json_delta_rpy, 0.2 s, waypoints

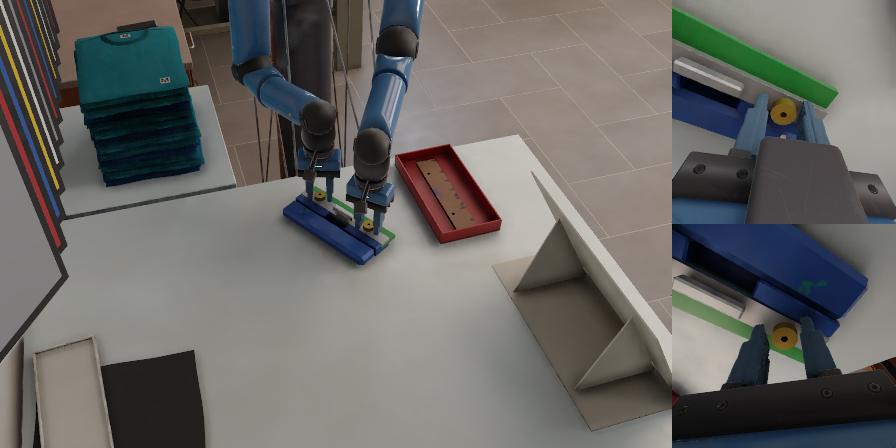R 349 -209 44, 0 0 -100, -54 -84 0, 35. L 492 -164 44, 0 0 -100, 83 55 0, 34. Camera 1445 -810 1186, -61 36 -70, 51 86 0

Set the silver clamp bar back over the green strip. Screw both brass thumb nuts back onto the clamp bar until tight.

{"right": {"position": {"x": 0.1, "y": -0.1, "z": -0.3}, "grip": 0.15}, "left": {"position": {"x": -0.7, "y": 0.4, "z": -0.3}, "rotation": {"roll": 0.0, "pitch": 0.0, "yaw": -0.5}, "grip": 0.15}}
